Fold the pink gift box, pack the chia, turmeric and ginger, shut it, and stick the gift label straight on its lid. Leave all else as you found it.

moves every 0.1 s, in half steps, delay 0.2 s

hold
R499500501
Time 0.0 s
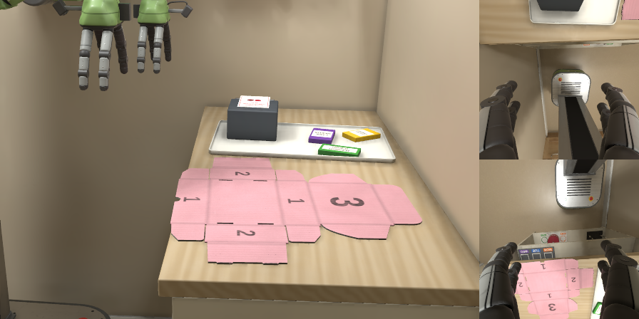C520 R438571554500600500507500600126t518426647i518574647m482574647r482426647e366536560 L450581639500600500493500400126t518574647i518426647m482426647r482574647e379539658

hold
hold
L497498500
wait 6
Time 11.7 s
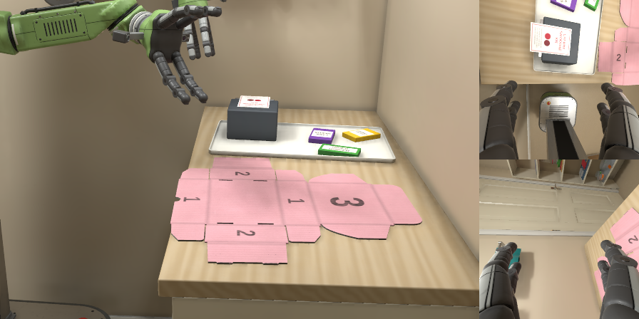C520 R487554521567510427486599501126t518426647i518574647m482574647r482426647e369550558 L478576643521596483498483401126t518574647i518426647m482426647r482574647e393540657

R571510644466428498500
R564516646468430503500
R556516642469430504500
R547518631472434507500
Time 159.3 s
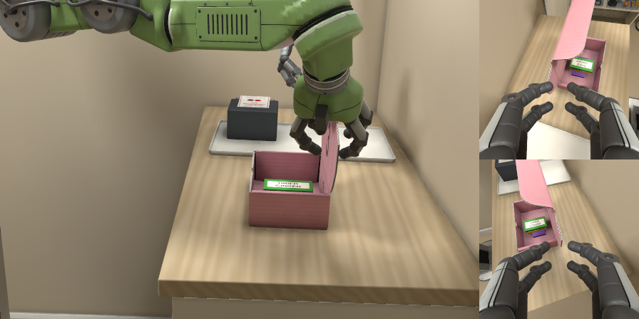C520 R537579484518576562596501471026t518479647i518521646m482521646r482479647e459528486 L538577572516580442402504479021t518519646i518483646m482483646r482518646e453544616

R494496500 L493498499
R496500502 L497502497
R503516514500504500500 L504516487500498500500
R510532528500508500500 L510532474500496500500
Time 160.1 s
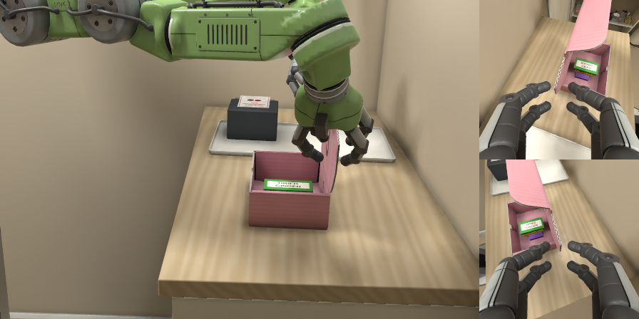C520 R539584488521577561594500467026t518479647i518521646m482521646r482479647e458532489 L543584570515577438403500476026t518521647i518479646m482479647r482521646e456545617

R497498503 L497500500
Rt500502500i500499501m500499500r500503500 Lt500499500i500501500m500502500r500499500
Rt500505500i500496501m500495500r500506500 Lt500495500i500504500m500505500r500495500
Rt500505500
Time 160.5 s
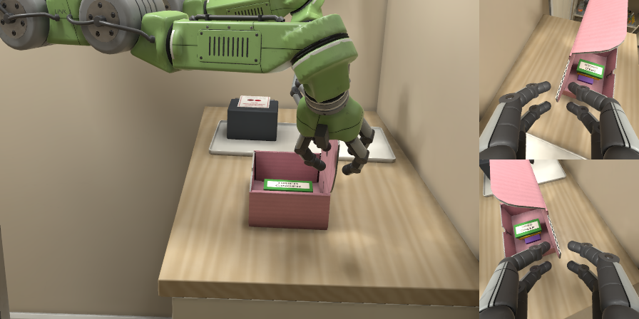C520 R540588491522577560594501465026t518479647i518521646m482521646r482479647e458536491 L544587567516577438403500474026t518521647i518479646m482479647r482521646e457546615

Rt500505500i500494500m500495500r500506500 Lt500495500i500504500m500505500r500495500
Rt500505500i500494500m500495500r500506500 Lt500495500i500504500m500505500r500495500
Rt500505500i500494500m500495500r500506500 Lt500495500i500504500m500505500r500495500
Rt500505500i500494500m500495500r500506500 Lt500495500i500504500m500505500r500495500
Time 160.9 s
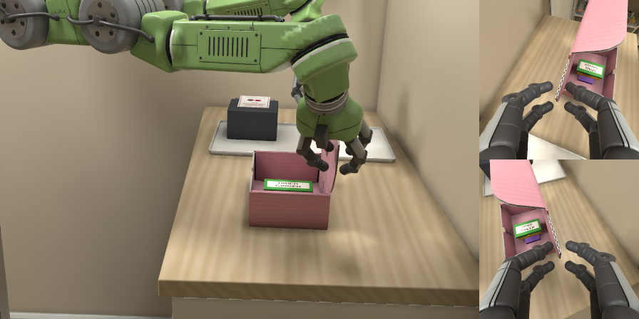C520 R540588491522577560594501465016t518485647i518517647m482516647r482485647e458536491 L544587567516577438403500474017t518516647i518483646m482484647r482516646e457546615

Rt500505500i500494500m500495500r500506500 Lt500495500i500504500m500505500r500495500
Rt500505500i500494500m500495500r500506500 Lt500495500i500504500m500505500r500495500
Rt500505500i500494500m500495500 Lt500495500i500504500m500505500r500495500
Rt500502499i500496498m500498499r500503498 Lt500499500i500504500m500505500r500495500
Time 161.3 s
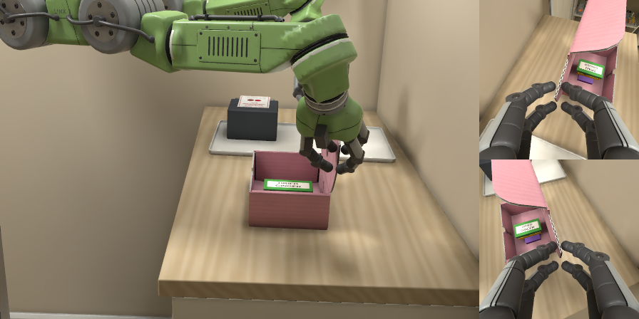C520 R540588491522577560594501465003t518491647i518510647m482510647r482492647e458536491 L544587567516577438403500474007t518510647i518487646m482490647r482510647e457546615

Rt500507496i500489494m500491496r500510495 Lt500498499i500502499m500502499r500498499
Rt500512493i500482490m500484492r500517491 Lt500493496i500509496m500509495r500491495
Rt500515492i500479489m500481490r500520489 Lt500487493i500515492m500516491r500484491
Rt500514493 Lt500491496i500511495m500511494r500489494
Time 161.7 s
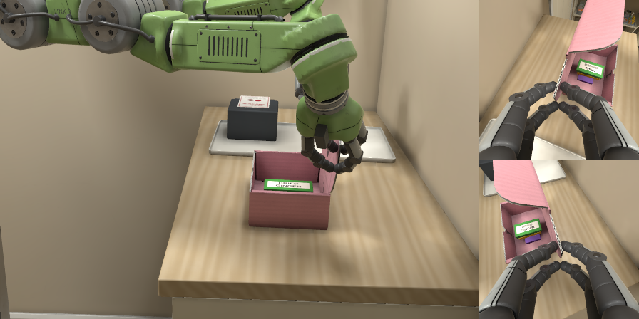C520 R540588491522577560594501465000t518492647i518508647m482508646r482495647e458536490 L544587567516577438403500474002t518508647i518490647m482493647r482507647e457546615

Lm500512494
Lt500495498i500507497m500508497r500493497
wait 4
R494494503 L496498504
hold
R494496503 L494498503
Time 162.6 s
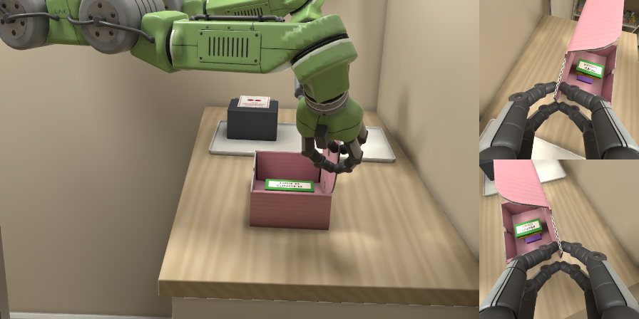C520 R540588491522577560594501465000t518493646i518507647m482507646r482496646e458536491 L544587567516577438403500474000t518506646i518491646m482494646r482506646e457546615

hold
hold
R488496508500516500500 L487498499500484500500
R476496514499530499500 L476498494500470500500
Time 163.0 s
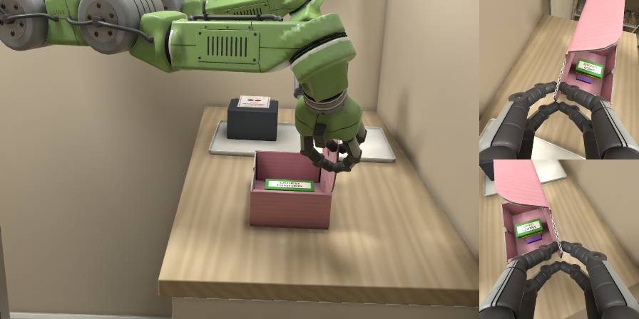C520 R540588492522577560594501465000t518493646i518507647m482507646r482496646e457536491 L544588567516577438403500474000t518506646i518491646m482494646r482506646e456547615

R467498515500536500500 L466498490499464499500
R468496520501536499500 L466498490499464499500t500494498i500510496m500510496r500490496
R474498522501536499500 L470498486500466500500t501494497i500514494m500512494r500488494
R477500525500534500500 L474500481500468500500t501493497i500517493m500514493r500486493
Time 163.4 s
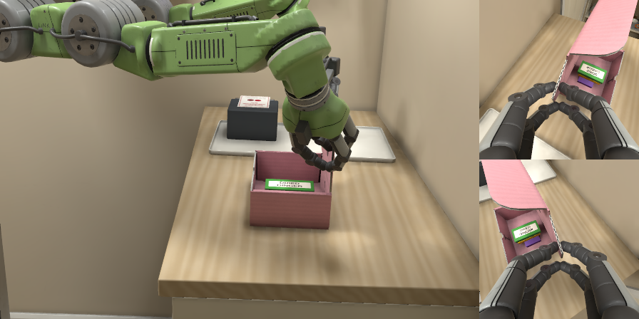C520 R537587493532577555586500449000t518494646i518508647m482507646r482496646e448542495 L540587566527577442409500458000t518505645i518489646m482494646r482506646e448552614

R481500526500530500500 L477500478500470500500t501493497i500519491m500515492r500485492
R483498530501528501500t501511495 L478498474499470499500t501493497i500522489m500517491r500483491
R483498533501528501500 L479496472499472499500i500523489m500518491r500482491
R483498533500528500500 L479498472500472500500
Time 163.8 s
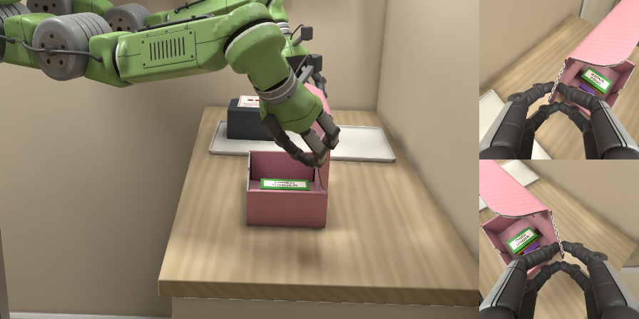C520 R532587496545577545571500430000t517495645i518509647m482507646r482496646e436549503 L536587564540577450422500438000t518502645i518488647m482495646r482506646e437557613

R487498532500524497500 L482498472500474500500i500521490
R490498534501522499500 L486500471500476500500
R493500534500518500500 L490498469500480500500
R496500534500512500500t499513493 L492498468499486499500t501496498i500517492m500513493r500486493
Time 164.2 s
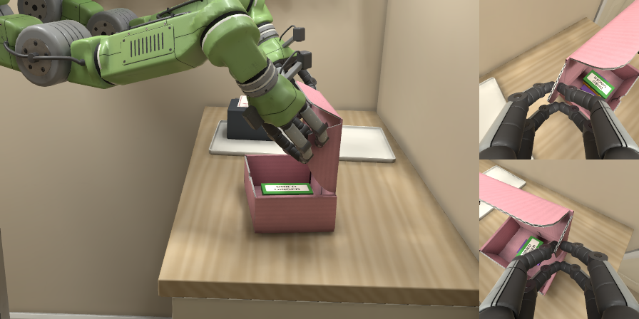C520 R529587500554577535555500417000t519493647i518509647m482507646r482496646e427553510 L532587560549577459436500423000t518502645i518488647m482495646r482505646e431560610

R498500523501500499500t499506495i500483492m500490494r500510494 L495498479499496499500t500499500i500507498m500504498r500495498
R500498508501490499500t499493499i500497497m500505499r500494499 L498498496499508499500t499502501i500502500m500499500r500500499
R501498496501486499500t499484500i500507498m500515500r500482500 L502498507500512500500t499505501i500504499m500498500r500500499
R503498491500484500500t499484501i500510499m500515502r500482501 L502500513500514500500i500504498m500497500r500501499
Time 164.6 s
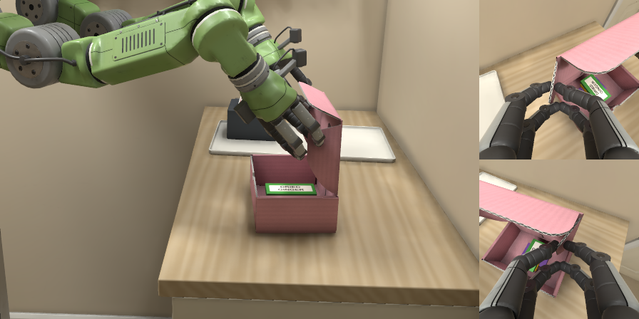C520 R528587504557577529545500411005t520494646i518514648m482507646r482496646e422555514 L531587556554577465446500416000t518499643i518483648m482496645r482507646e429560608

R501500487500486500500i500509499 L502500515500514500500t500504500i500502498m500497500r500501500
R499500486500488500500t499497500i500506499m500505501 L503498517500512500500t500508501i500498499m500493501r500505501
R499498486500488500500m500502500 L503498517500510500500t501514502i500491499m500485501r500511501
R499496486500488500500t500501500 L501496517500512500500t501515502i500487499m500484501r500513501
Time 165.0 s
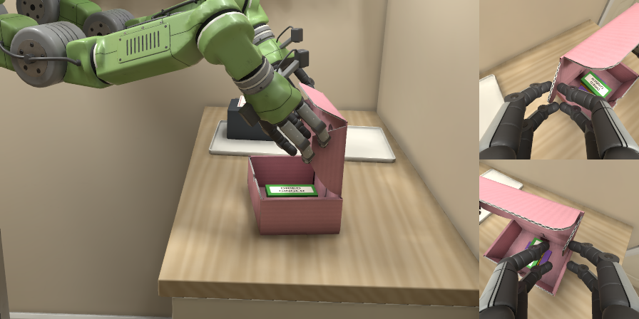C520 R529587502555577534553500415031t519477647i518523647m482521647r482479646e425554511 L532587558551577461439500421006t517504644i518483647m482493645r482509646e430560609

R495486479500486500500i500499500 L497488524500514500500t501511501i500492500m500485500r500510500
R488474475500484500500i500497500 L490474532500516500500m500489500
R477456465500478500500 L480458542500522500500i500502500m500497500
R473446461499472499500t500497500i500500501m500503500r500497500 L478448545501528499500t500504500i500499500m500499500r500504500
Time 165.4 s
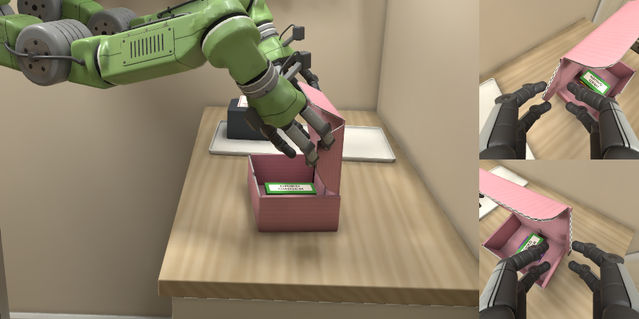C520 R529586498551577539560500420033t518477647i518527646m482523647r482477647e428552508 L532586561547577456432500427032t518521647i518473646m482478646r482521647e432559611

R490456472487460491500t500491500i500507501m500509500r500491500 L494456530511540491500t500509500i500494500m500495500r500509500
R512476490475448483500t500486500i500512500m500514500r500486500 L513476512520552481500t500514500i500488500m500490500r500514500
R527488500471440478500m500511500r500489500 L527488503526560475500i500491500
R530490500471438478500 L528490502527562473500i500496500m500494500
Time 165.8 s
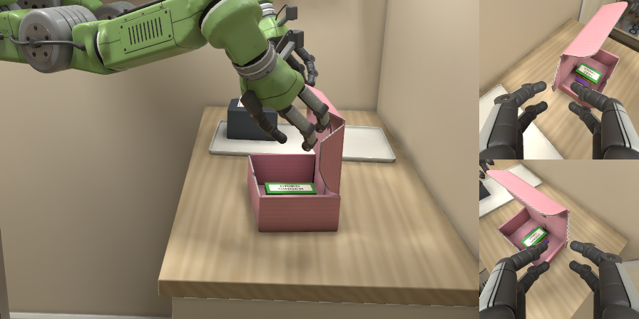C520 R525577492545577546575496434037t518474647i518526647m482526647r482474647e433546502 L529578569540577450419504442040t519527647i518471647m482472646r482526647e433556615

R527488500471440476500i500503500 L527488500527562473500i500499500
R524486500471440476500 L524486500527560473500
R521486501471440476500 L523486502527560473500
R523490499471440476500 L523492502526560475500
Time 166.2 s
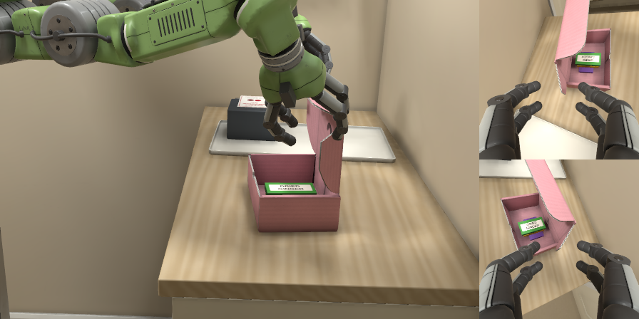C520 R531576491536580548593473475057t518463647i518536646m482536647r482464647e442542498 L535576568532580449405528485058t519537647i518463647m482464646r482537646e443551614

R524508500471440476500 L524510500526562475500
R526526502469440477500 L527526500526562472500
R526542502469440477500 L527542500526560472500
R524542500472444477500 L523544499524556474500
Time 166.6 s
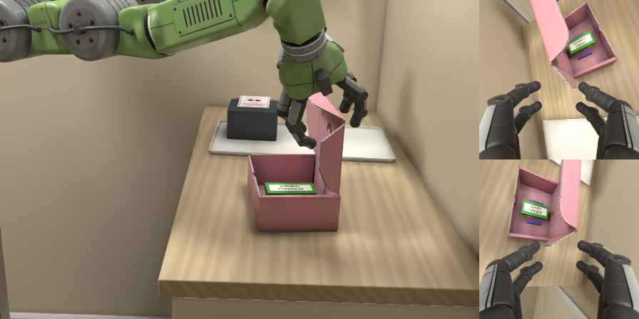C520 R536575491530584545587456523058t518463647i518537647m482537647r482463647e450540496 L540575568525584452416543532058t519537647i518463647m482463646r482537646e452546612

R513528504482464484500 L510528501516536482500
R503508503493486493500e510514501 L501508501e506500497
Re506508500
hold
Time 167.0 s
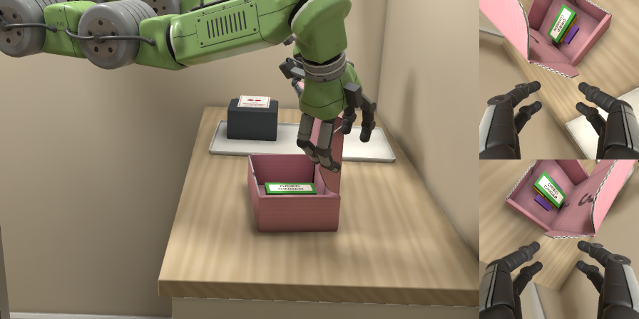C520 R542583491526588540565453560058t518463647i518537647m482537647r482463647e455543497 L545584568522588458442547567058t519537647i518463647m482463646r482537646e457546610

R496492502501504501500t500503500i500497500m500497500r500503500 L492492503t500497500i500503500m500503500r500497500
R490476502512526511500t500509500i500492500m500491500r500508500 L466468501499498501500t500492500i500508500m500508500r500492500e486510501
R483456501523550519500t500512500i500488500m500488500r500512500 L442444498496492504500t500488500i500512500m500512500r500488500
R476450500529562524500t500512500i500488500m500488500r500512500 L442450501489476512500t500488500i500512500m500512500r500488500
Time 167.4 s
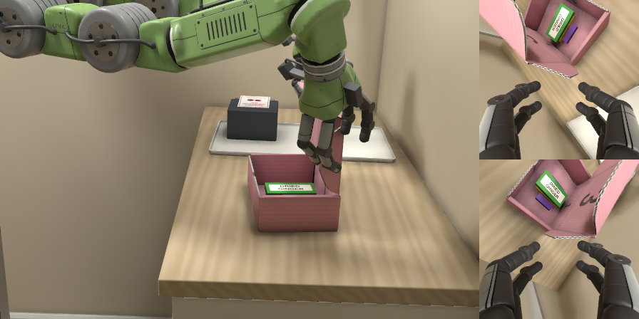C520 R541583490526588540564453560057t518463647i518536647m482536647r482464647e456544497 L545583568523588458443547567057t519537647i518464647m482464646r482537646e457546610

R473462500531564526500t500504499i500495499m500495499r500505499 L456474503481460521500t500497499i500504499m500504499r500496499
R476484502531564526500t500510497i500486496m500485496r500514496 L476496508477448528500t500491497i500514496m500513496r500487496
R479506502532562527500t500503500i500497500m500497500r500503500 L489508509474442531500t500497500i500504500m500503500r500496500
R480518501532562527500t500506499i500492498m500491498r500508498 L493512507471438531500t500495499i500508498m500507499r500493499
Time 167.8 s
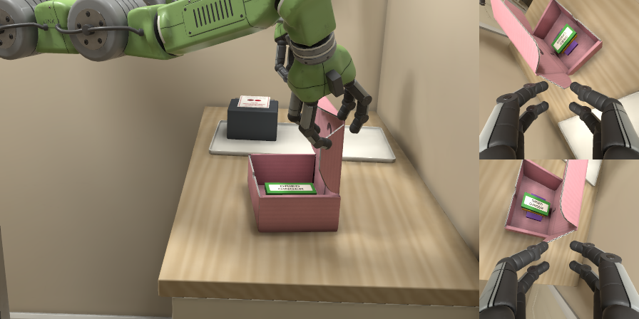C520 R538574490530584545588458521032t518476647i518524646m482524647r482476646e451539496 L535574568523586455430547553033t519524646i518475647m482476646r482525646e450548611

R480516501531564526500t500498502i500503502m500504502r500497502 L492512506471438531500t500502502i500497502m500497502r500503502
R477514501531564526500t500498501e466522507 L490512507471438531500t500497499i500504499m500504499r500496499
R476514502529562524500 L489510509473438529500t500501501i500496501m500497501r500503501
R485520508525552520500 L489510509473438529500i500497501m500498501
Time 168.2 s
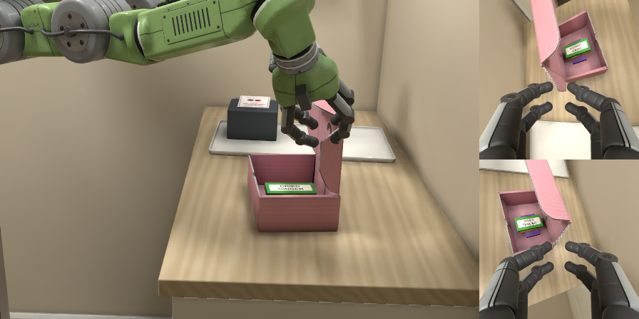C520 R534577490536580548593476471019t518482646i518517645m482516645r482483645e445541497 L534577569526582449407534509021t519520646i518483645m482482645r482518645e445550614

R498528514519538515500 L490512507473440529500
R512538522512520508500 L497520500477450525500
R521542528 L504528490484462518500
R515528522 L512536478492480509500
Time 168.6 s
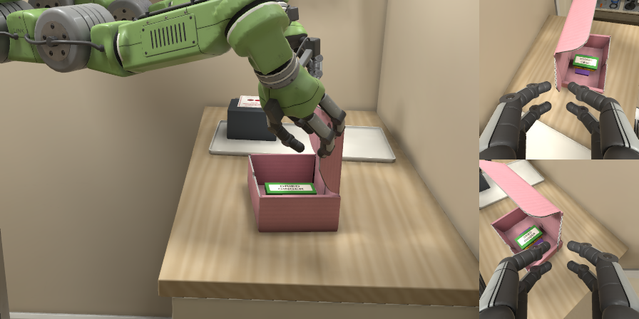C520 R532581491542577548577498436025t518479647i518521647m482521647r482480647e439545499 L532579570532578446408511462025t519520646i518480646m482480646r482520646e439553615

Rt500503500i500497500m500496500r500503500 L515540473t500498500i500502500m500502500r500498500
Rt500505500i500495500m500494500r500505500 L509526481t500495500i500505500m500504500r500496500
Rt500505500i500495500r500505500 Lm500504500
Rt500505500i500495500m500494500r500505500 Lt500495500i500505500m500504500r500496500
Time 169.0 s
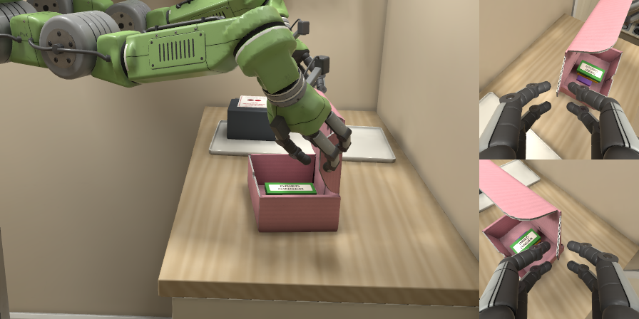C520 R535588495543577548575500434024t518480647i518520647m482520647r482480647e440548501 L535586566534577446416500446025t519520646i518479646m482480646r482521646e439555614

Rt500505500i500495500m500494500r500505500 L497498503t500495500i500505500m500504500r500496500
Rt500505500i500495500m500494500r500505500 Lt500495500i500505500m500504500r500496500
R499500501t500505500i500495500m500494500r500505500 Lt500495500i500505500m500504500r500496500
Rt500505500i500495500m500494500r500505500 Lt500495500i500505500m500505500r500496500
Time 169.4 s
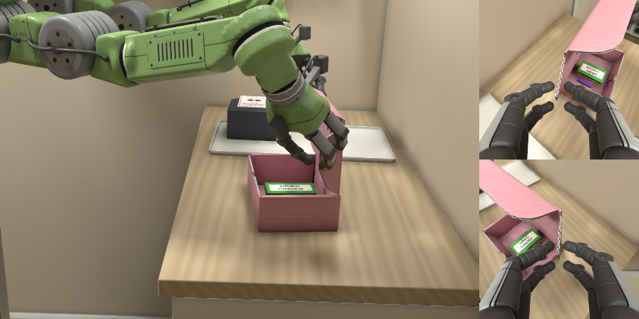C520 R534587495543576548575500434011t518487647i518514647m482513647r482486647e440548501 L535587565535577446416500446012t519514646i518485647m482485646r482516646e439556614

Rt500505500i500495500m500494500r500505500 Lt500495500i500505500m500505500r500496500
Rt500504500i500494500r500505500 Lt500495500i500505500m500505500r500496500
Rt500504498i500493497m500493497r500506497 Lt500501500i500501500m500505500r500496500
Rt500511494i500482490m500483490r500517491 Li500500499m500505500r500496500
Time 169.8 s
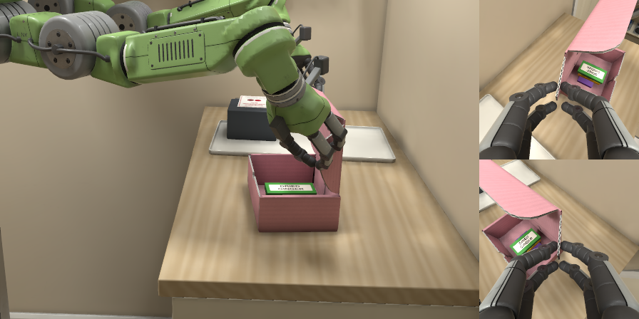C520 R535587495543576548575500434001t518492647i518509647m482506647r482492647e440548501 L535588565534577446416500446002t519508647i518491647m482490646r482511646e439556614

Rt500518489i500473483m500473483r500526484 Lr500496500
Rt500519488i500472483m500473482r500527483 Lt500495498i500507497m500505498r500496498
Rt500520489m500472482r500527483 Lt500487494i500518492m500515491r500485492
Rr500527484 Lt500480490i500527485m500525484r500476485
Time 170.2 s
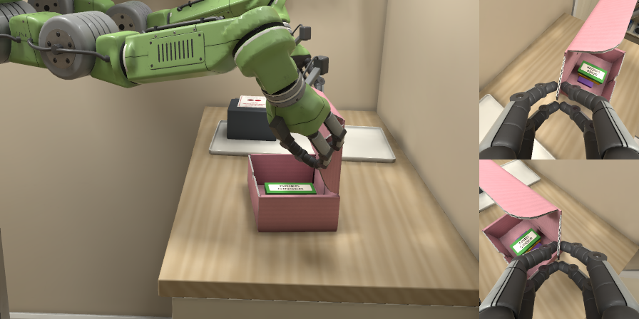C520 R535588495543576548575500434000t518494646i518507646m482504646r482494646e440548501 L535588565534577446416500446003t519509647i518491647m482494647r482508647e439556614

L497498503t500479489i500529483m500527483r500474484
Lt500480489m500526484
hold
hold
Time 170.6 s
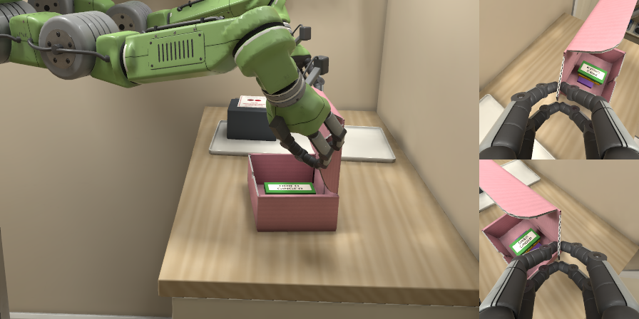C520 R535588495543576548575500434000t518494646i518507646m482504646r482494646e440548501 L535588565534577446416500446000t518506646i518493646m482496645r482506645e439556614

R489496509500510500500 L496498499500492500500
R479496516500518500500 L496498496499486499500
R474498519500520500500 L493496493499484499500
R478496521500518500500 L491496492500486500500
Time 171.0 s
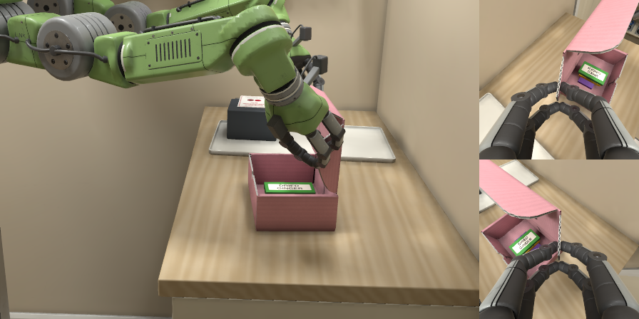C520 R534587496545577546572500430000t518494646i518507646m482504646r482494646e438548502 L535588565536577447417500444000t518506646i518493646m482496645r482506645e439556614

R484498520500518500500 L490498488500484500500
R488500519500516500500 L490500485500482500500
R491500519500514500500 L488500483500482500500
R491498519500512500500 L487498482500482500500
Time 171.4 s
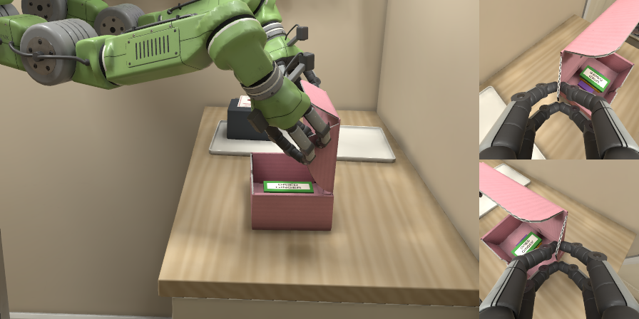C520 R530587499551577539561500421000t519494646i518507646m482504646r482494646e430552507 L534588563542577452425500434000t518506646i518493646m482496645r482506645e435557612

R494498519500510500500 L487498482500482500500
R494498519500506500500 L487498482499482499500
R495498517500504500500 L488498481499484499500e487510491
R496500516500504500500 L491498481499486499500e491508489
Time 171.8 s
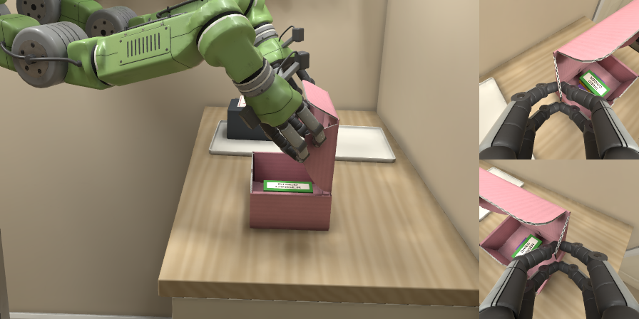C520 R529587501554577534553500415000t519494646i518508646m482504646r482494646e426554511 L532588560548577458434500425000t519506646i518493646m482496645r482506645e431558611

R498498517501504499500 L491498478500488500500e495504490
R499498518501502499500 L492498476500490500500e497500489
R499500518500502500500 L492498476500492500500e500498489
R499498518500502500500t498519489 L493498478499494501500e501498490
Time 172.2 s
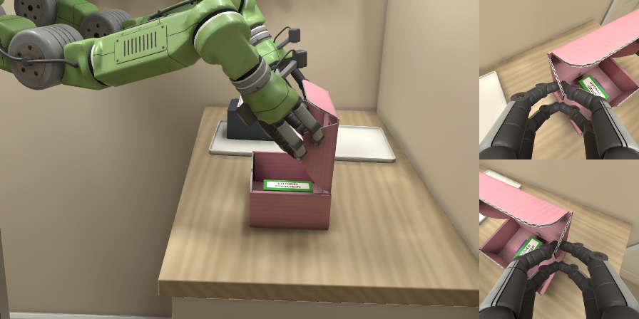C520 R528587503556577531549500413000t520494646i518509647m482504646r482494646e424555512 L530587557553577464443500418000t520506646i518492646m482496645r482506645e428560609

R499498516 L495498482497498500500
hold
hold
R500500506501490499500t498519489m500473483r500526484 L498498496500508500500i500530483m500525484r500475485
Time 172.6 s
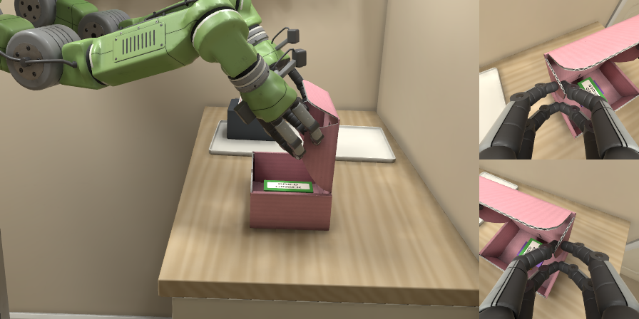C520 R528587504557577529545500411000t520494647i518510647m482504646r482494646e422556514 L530587555555577467449500414000t520507647i518491646m482496645r482506645e428560607

R503500497501486499500t499511492i500479488m500483489r500517490 L501498501500512500500t498488493i500520489m500516490r500484491
R504498493500482500500t499495498i500498497m500503498r500498498 L503498506497516500500t499504498i500501497m500497498r500502498
R504498490500482500500t499485500i500512500m500517500r500485501 L503498508497516500500t499515500i500487500m500483501r500515501
R502498489500484500500t499484501i500515502m500518502r500484502 L500498511500514500500t499516501i500484502m500482502r500516502
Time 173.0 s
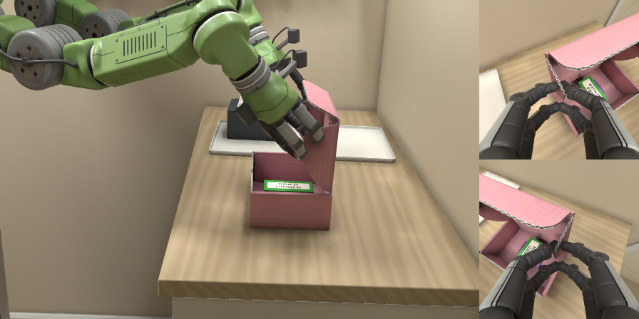C520 R529587503556577531549500413000t520493646i518509646m482504646r482494645e423555513 L530587556554577466446501416000t520507647i518492646m482496645r482506645e428560607

R501498484500488500500t499488501i500515502m500515502r500487502 L501498517500512500500t499512501i500484502
R501498484500488500500t499496501i500510501m500507501 L501498517500512500500t499504500i500490501
R499496483500488500500t500499500i500503500 L501496517500512500500i500496500
R496486477500486500500t500501500i500498500 L497488521500514500500i500502500
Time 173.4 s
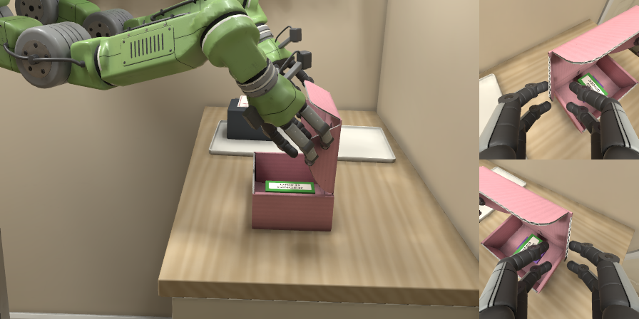C520 R530587500552577537557500418031t519477647i518524647m482522647r482479647e427554510 L531587558551577460439500421032t519523647i518476647m482479647r482521646e429560609

R489474474500482500500 L490476529500516500500r500501500
R479456464499478499500 L482456540500520500500i500503500
R476444461497472497500t500497500i500501500m500503500r500497500 L478444545501526499500t500503500i500499500m500497500r500504500
R492456473488460492500t500492500i500507500m500508500r500492500 L493456531511540491500t500508500i500492500m500491500r500509500
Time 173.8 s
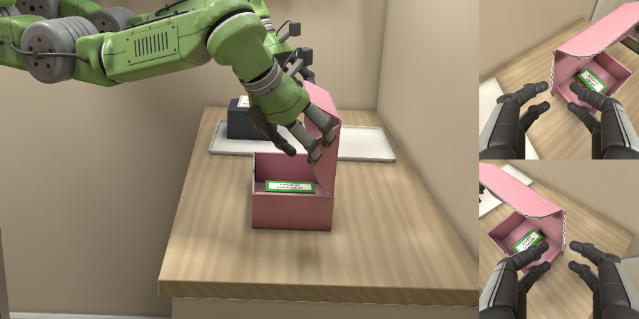C520 R528584495548576543566501425031t518477647i518524647m482523647r482477647e431551505 L530584563546577455431500428032t518523647i518476647m482477647r482523647e430559612

R512476490478448482500t500487500i500513500m500513500r500487500 L512476514522554482500t500513500i500487500m500486500r500513500
R527488500472440477500t500489500r500489500 L526488502527560476500m500489500r500511500
R530490500471440476500 L530490500527562473500
R527488500471440476500 L527488503527562473500
